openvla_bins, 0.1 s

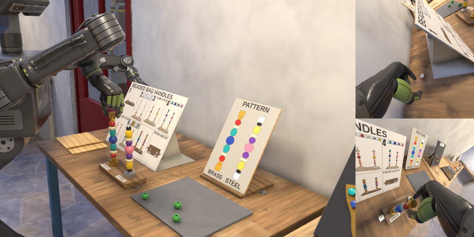R -234 -19 1235, -3 96 27, 93 12 -34, 21, tips 15 22 125, 15 70 126, 7 45 66, -10 42 59, -22 41 53. L -191 -73 1735, -5 98 20, -84 -15 51, 20, tips 15 -23 124, 15 -72 125, 6 -43 74, -10 -40 67, -22 -39 60. Base. Camera 547, 2 -96 -27

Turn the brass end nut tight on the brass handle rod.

128 128 128 129 90 118 56 128 128 128 128 128 128 127 128 132 128 129 130 128 127 131 128 128 128 128 128 128 51 128 128 128 128 128 128 128 128 128 128 128 128 128 128 128 128 128 128
